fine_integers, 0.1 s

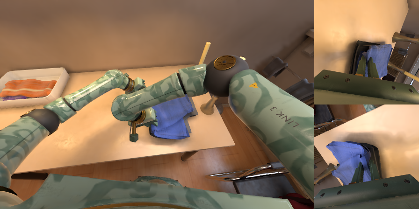R 388 45 64, 15 -41 -90, -17 89 -43, 18. L 576 94 62, 24 -64 -72, 16 -71 69, 8. Base. Head 5 55. Camera 167 7 551, 57 5 -82, 9 -100 0
38787,4518,6387,-3032,29408,-6552,1805,57605,9378,6242,23732,3073,2211,763,0,0,0,886,9608

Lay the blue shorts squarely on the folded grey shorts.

38699,5068,6865,-2913,29683,-5802,2772,57413,9904,6843,24523,3115,2174,2864,-4,19,4,888,9607
